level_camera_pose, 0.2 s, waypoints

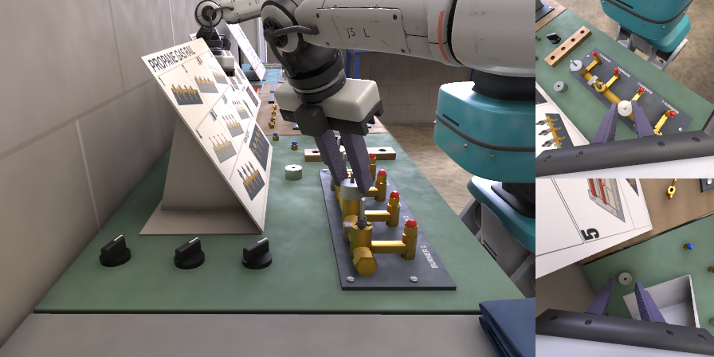R -159 261 1038, -7 99 -10, 85 0 -53, 47. L 117 234 569, 33 88 34, 72 0 -70, 31. Base. Camera 316, -1 37 93, 100 3 0
R460565509493599490585500447047 L529559392533588534572500430031 B500500500

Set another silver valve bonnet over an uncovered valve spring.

L529560392533588534572500430000
